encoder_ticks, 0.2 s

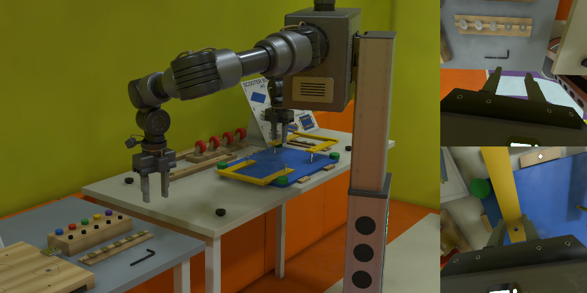R joints 57 77 -93 126 -66 -26 -115, 277 -448 73, -2 -2 -100, -94 35 1, 35. L joints 84 68 -103 111 -73 -8 -80, 410 460 142, 0 0 -100, -53 -85 0, 49. Torso joints 854. Base. Camera -247 1898 727, 30 -91 -28, -95 -31 0
2693,2923,994,3485,1294,1748,739,35,3009,2825,875,3308,1213,1954,1135,49,854,0,0,2048

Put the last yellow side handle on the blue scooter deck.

2699,2910,996,3474,1277,1752,749,25,3009,2826,875,3309,1213,1954,1135,49,854,0,0,2048
